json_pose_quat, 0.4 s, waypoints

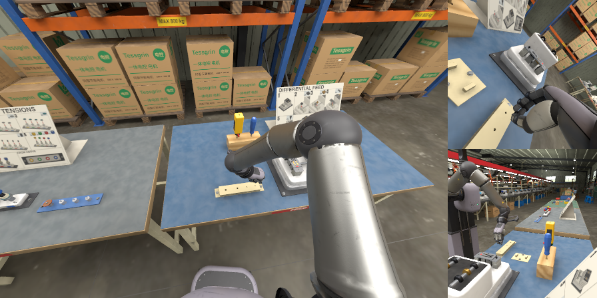R 477 -109 77, 4 0 -100, 20 -98 0, 3, tips 13 32 104, 20 47 105, 6 47 105, -9 35 51. Base. Camera 130 4 654, 67 3 -74, 5 -100 0
{"arm": {"position": [0.477, -0.109, 0.077], "rotation": [0.000, 0.995, 0.099, 0.020], "gripper": 0.003, "thumb": [0.013, 0.032, 0.104], "index": [0.020, 0.047, 0.105], "middle": [0.006, 0.047, 0.105], "ring": [-0.009, 0.035, 0.051]}, "base": [0.000, 0.000, 0.000]}

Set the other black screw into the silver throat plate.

{"arm": {"position": [0.511, -0.258, 0.146], "rotation": [0.002, 0.995, 0.099, 0.006], "gripper": 0.000, "thumb": [0.013, 0.034, 0.103], "index": [0.020, 0.046, 0.104], "middle": [0.006, 0.045, 0.104]}}
